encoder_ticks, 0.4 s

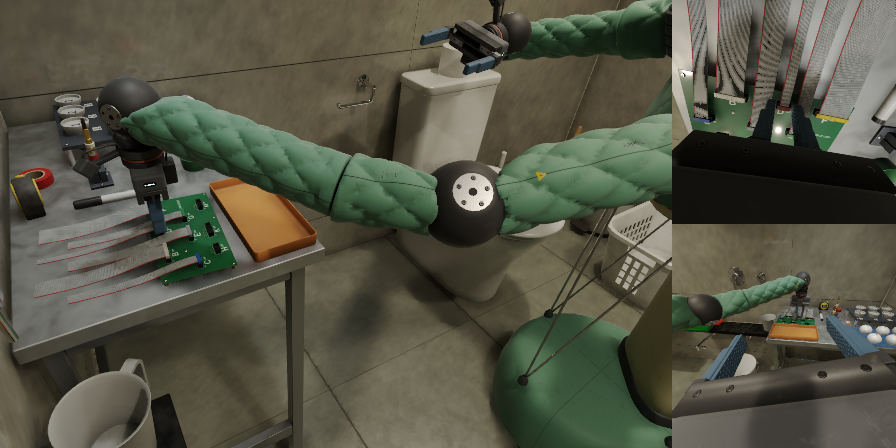R joints 65 45 -68 140 15 -42 -132, 619 48 270, 61 79 -7, 78 -58 23, 110. L joints 72 26 -44 41 -129 100 45, 1055 448 34, -1 0 -100, 64 -77 0, 24. Torso joints 573. Camera 616 990 508, 17 -79 -59, -97 -25 5
2789,2559,1271,3636,2221,1571,550,110,2862,2349,1544,2520,578,3182,2555,24,573

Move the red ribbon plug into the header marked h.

2789,2559,1270,3636,2221,1572,550,110,2858,2352,1545,2527,578,3177,2558,0,573
